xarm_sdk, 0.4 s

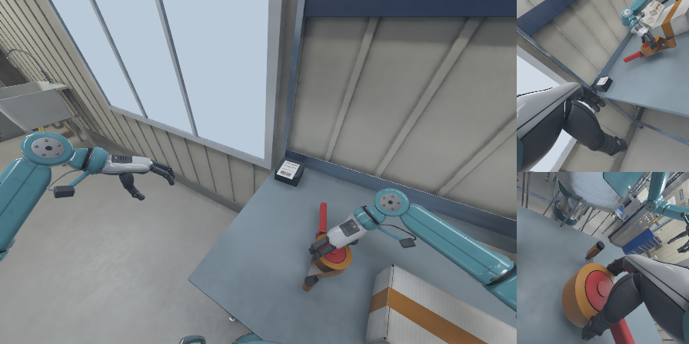R 354 -225 87, 5 3 -100, -27 96 2, 96, tips 8 -12 122, 21 107 122, 4 104 124. L 471 304 243, 9 -15 -98, -49 85 -18, 73, tips 21 -2 124, 21 -90 125, 4 -90 125. Base. Head 0 42. Camera 122 0 620, 74 0 -67, 0 -100 0
right.set_servo_cartesian([354.3, -225.3, 87.2, 178.9, 3.1, -164.2])
right.set_gripper_position(850)
right.move_thumb(7.8, -11.6, 122.2)
right.move_index(21.1, 107.3, 121.9)
right.move_middle(3.9, 104.4, 123.9)
left.set_servo_cartesian([471.3, 304.1, 242.6, -169.9, 0.4, -149.9])
left.set_gripper_position(650)
left.move_thumb(20.9, -1.9, 124.3)
left.move_index(21.5, -90.3, 125.1)
left.move_middle(3.9, -90.3, 125.3)
base.move(0.0, 0.0, 0.0)
head.move(0.0, 42.0)

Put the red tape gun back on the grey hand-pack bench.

right.set_servo_cartesian([355.2, -225.6, 52.7, 179.0, 3.3, -164.2])
right.set_gripper_position(773)
right.move_thumb(9.9, 27.8, 125.7)
right.move_index(20.6, 87.1, 126.0)
right.move_middle(3.7, 82.9, 124.2)
left.set_servo_cartesian([471.4, 304.4, 242.5, -169.9, 0.4, -149.9])
left.set_gripper_position(655)
left.move_thumb(21.3, -1.8, 124.3)
left.move_index(21.4, -90.6, 125.2)
left.move_middle(4.0, -90.2, 125.3)
